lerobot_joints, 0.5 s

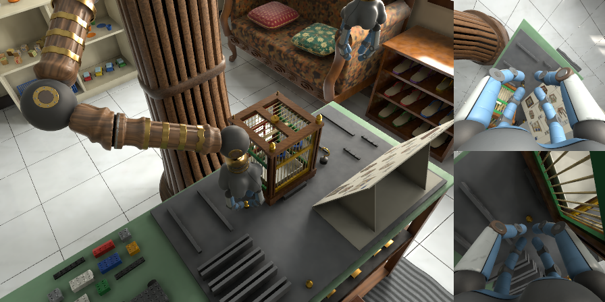R joints 52 66 -120 103 63 -64 46, 551 -175 91, -3 12 -99, 96 27 0, 24, tips 0 -22 179, 22 0 179, 0 22 178, -22 0 178. L joints 84 72 -99 135 70 -96 -44, 459 362 341, 0 0 -100, 9 100 0, 36, tips 0 28 179, 28 0 179, 0 -28 179, -28 1 178. Torso joints 542. Base. Camera 1054 -528 973, -58 35 -73, 58 81 -7
{"right_j1.pos": 51.7, "right_j2.pos": 65.9, "right_j3.pos": -119.6, "right_j4.pos": 102.8, "right_j5.pos": 63.0, "right_j6.pos": -64.5, "right_j7.pos": 46.1, "right_grip.pos": 12, "right_thumb_x.pos": 0.0, "right_thumb_y.pos": -22.0, "right_thumb_z.pos": 178.7, "right_index_x.pos": 22.0, "right_index_y.pos": -0.3, "right_index_z.pos": 178.8, "right_middle_x.pos": -0.3, "right_middle_y.pos": 21.7, "right_middle_z.pos": 178.3, "right_ring_x.pos": -22.1, "right_ring_y.pos": 0.3, "right_ring_z.pos": 178.4, "left_j1.pos": 84.0, "left_j2.pos": 72.1, "left_j3.pos": -99.4, "left_j4.pos": 134.8, "left_j5.pos": 70.3, "left_j6.pos": -95.9, "left_j7.pos": -43.7, "left_grip.pos": 19, "left_thumb_x.pos": 0.0, "left_thumb_y.pos": 28.2, "left_thumb_z.pos": 179.1, "left_index_x.pos": 27.8, "left_index_y.pos": -0.1, "left_index_z.pos": 178.8, "left_middle_x.pos": 0.3, "left_middle_y.pos": -27.7, "left_middle_z.pos": 178.7, "left_ring_x.pos": -27.7, "left_ring_y.pos": 0.5, "left_ring_z.pos": 178.2, "t1.pos": 541.5, "forward.pos": 0.0, "left.pos": 0.0, "turn_left.pos": 0.0}

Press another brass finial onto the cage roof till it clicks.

{"right_j1.pos": 50.3, "right_j2.pos": 61.6, "right_j3.pos": -122.4, "right_j4.pos": 98.3, "right_j5.pos": 59.1, "right_j6.pos": -61.3, "right_j7.pos": 46.6, "right_grip.pos": 12, "right_thumb_x.pos": 0.0, "right_thumb_y.pos": -22.0, "right_thumb_z.pos": 178.7, "right_index_x.pos": 21.8, "right_index_y.pos": -0.4, "right_index_z.pos": 178.3, "right_middle_x.pos": -0.3, "right_middle_y.pos": 22.1, "right_middle_z.pos": 178.5, "right_ring_x.pos": -22.4, "right_ring_y.pos": 0.3, "right_ring_z.pos": 178.3, "left_j1.pos": 84.1, "left_j2.pos": 72.0, "left_j3.pos": -99.4, "left_j4.pos": 134.8, "left_j5.pos": 70.3, "left_j6.pos": -95.9, "left_j7.pos": -43.8, "left_grip.pos": 18, "left_thumb_x.pos": 0.0, "left_thumb_y.pos": 28.2, "left_thumb_z.pos": 179.2, "left_index_x.pos": 27.7, "left_index_y.pos": -0.7, "left_index_z.pos": 178.3, "left_middle_x.pos": 0.9, "left_middle_y.pos": -28.0, "left_middle_z.pos": 177.9, "left_ring_x.pos": -28.4, "left_ring_y.pos": 0.1, "left_ring_z.pos": 178.5, "t1.pos": 541.6, "forward.pos": 0.0, "left.pos": -0.1, "turn_left.pos": 0.0}
